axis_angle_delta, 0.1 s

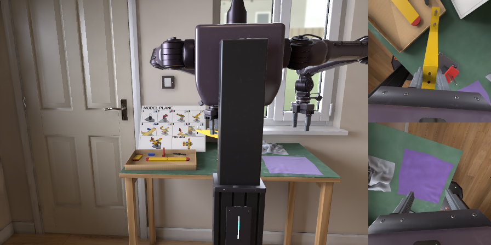R 365 -373 212, -1 0 -100, -94 -34 1, 76. L 390 54 179, -1 1 -100, 74 -67 -1, 30. Base. Camera -915 117 514, 97 7 -21, 7 -100 -1

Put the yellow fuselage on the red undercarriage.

right position: 0.0 0.0 0.1
left position: 0.8 -3.7 0.2; rotation: -0.02 -0.03 1.00 18.0; gripper: 0.0
base: 0.0 0.0 0.0
